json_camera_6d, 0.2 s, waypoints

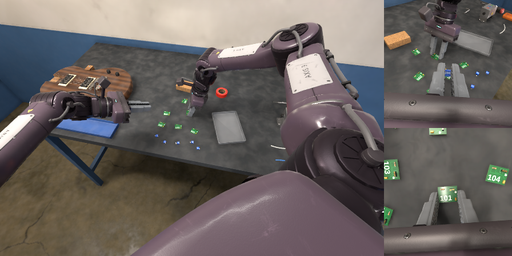R -7 -79 849, -29 58 76, 1 -80 60, 29. L -163 -77 651, 81 -8 59, 47 70 -55, 9. Camera 1489, 0 -61 -79
{"right": {"position": [-0.007, -0.079, 0.849], "rotation": [-0.957, -0.186, -0.223, 0.014, -0.796, 0.605], "gripper": 0.029}, "left": {"position": [-0.163, -0.077, 0.651], "rotation": [0.362, -0.713, -0.600, 0.467, 0.696, -0.545], "gripper": 0.009}}

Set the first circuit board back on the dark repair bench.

{"right": {"position": [-0.007, -0.080, 0.848], "rotation": [-0.957, -0.186, -0.223, 0.014, -0.796, 0.605], "gripper": 0.041}, "left": {"position": [-0.163, -0.077, 0.651], "rotation": [0.362, -0.712, -0.602, 0.467, 0.697, -0.544], "gripper": 0.000}}
